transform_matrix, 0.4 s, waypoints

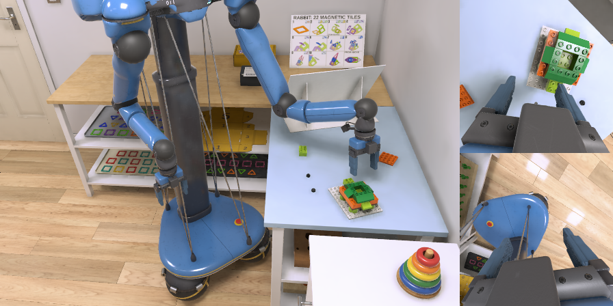R 180 -213 734, 0 0 -100, 0 -100 0, 94. L 595 355 861, 20 -5 -98, -23 -97 0, 74. Base. Camera 1236 -593 1756, -68 42 -60, 56 83 -5
right matrix: 1.000 0.000 0.000 0.180 0.000 -1.000 0.001 -0.213 0.000 -0.001 -1.000 0.734; gripper: 0.094
left matrix: 0.952 -0.229 0.202 0.595 -0.224 -0.974 -0.047 0.355 0.207 -0.001 -0.978 0.861; gripper: 0.074
base: 0.000 0.000 0.000

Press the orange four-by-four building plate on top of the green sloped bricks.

right matrix: 1.000 0.000 0.000 0.180 0.000 -1.000 0.000 -0.212 0.000 0.000 -1.000 0.735
left matrix: 0.986 0.153 0.062 0.557 0.153 -0.988 0.011 0.514 0.063 -0.002 -0.998 0.840
